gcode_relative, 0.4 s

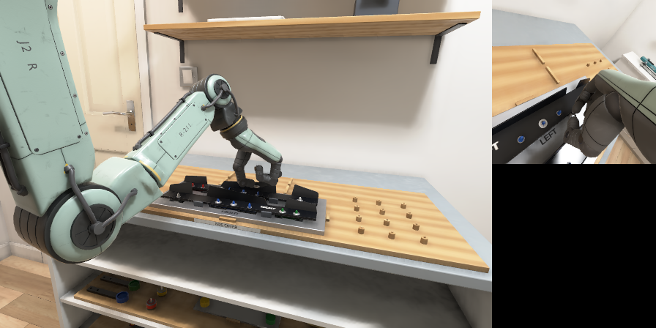R 548 -15 62, 5 8 -100, 72 -69 -2, 1, tips 22 40 128, 24 69 130, 8 52 84, -13 49 75. Base. Camera -8 -375 312, 78 56 -27, 59 -81 3

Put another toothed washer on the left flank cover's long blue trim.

G91 G1 X19.5 Y7.1 Z-15.9 A0.0 B0.0 C0.0 S0.3
